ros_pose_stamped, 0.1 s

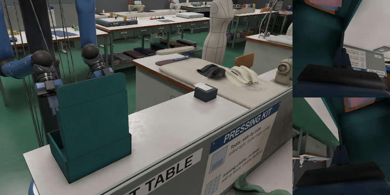R 520 -127 274, 68 -8 -73, 13 99 1, 2. L 518 121 274, 68 10 -73, -15 99 -1, 2. Base. Camera 1297 -302 724, -70 55 -46, 60 80 3
right_pose: {position: {x: 0.5205, y: -0.1273, z: 0.2739}, orientation: {x: 0.060, y: 0.927, z: -0.020, w: 0.370}}
right_gripper: {position: 0.0022}
left_pose: {position: {x: 0.5181, y: 0.1206, z: 0.2736}, orientation: {x: -0.072, y: 0.926, z: 0.024, w: 0.369}}
left_gripper: {position: 0.0022}
base: {forward: 0.0000, left: 0.0000, turn_left: 0.000}

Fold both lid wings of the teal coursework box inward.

right_pose: {position: {x: 0.5095, y: -0.1267, z: 0.2661}, orientation: {x: 0.061, y: 0.915, z: -0.017, w: 0.398}}
right_gripper: {position: 0.0000}
left_pose: {position: {x: 0.5071, y: 0.1197, z: 0.2658}, orientation: {x: -0.073, y: 0.914, z: 0.023, w: 0.398}}
left_gripper: {position: 0.0002}
base: {forward: -0.0002, left: 0.0000, turn_left: 0.000}
